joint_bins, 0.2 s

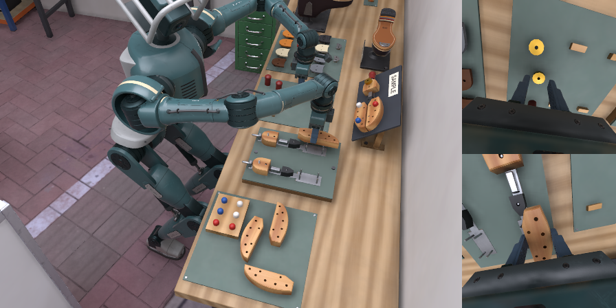R joints 103 -2 -110 57 -68 81 52, 541 33 69, 0 0 -100, -5 100 0, 46. L joints 98 64 -101 108 92 -85 47, 433 307 42, 0 0 -100, 5 -100 0, 37. Torso joints 264. Base. Camera 605 -991 1058, -23 63 -74, 94 33 -1

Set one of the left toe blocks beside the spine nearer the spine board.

126 128 127 127 127 127 128 83 128 128 128 128 128 128 128 85 128 128 128 128
